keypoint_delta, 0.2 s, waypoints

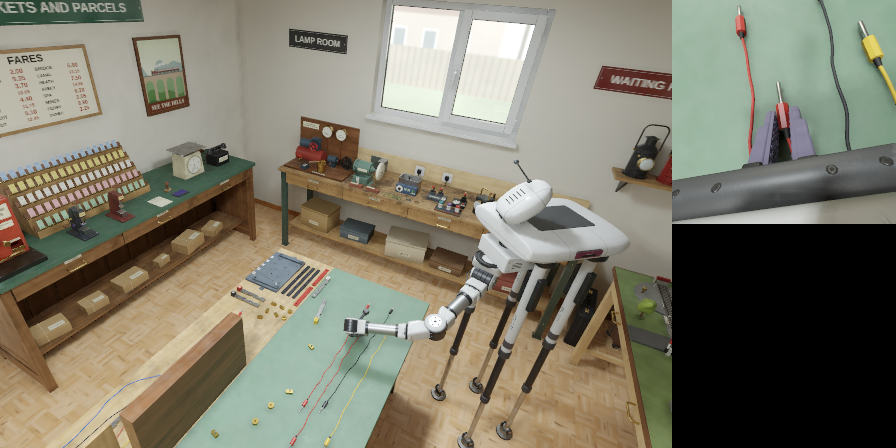R 221 1413 1340, 33 70 63, 89 0 -46, 14. Base. Camera 1431, 3 52 85, 100 -6 0

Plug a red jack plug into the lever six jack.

R500501500512500494488500506 B500500500
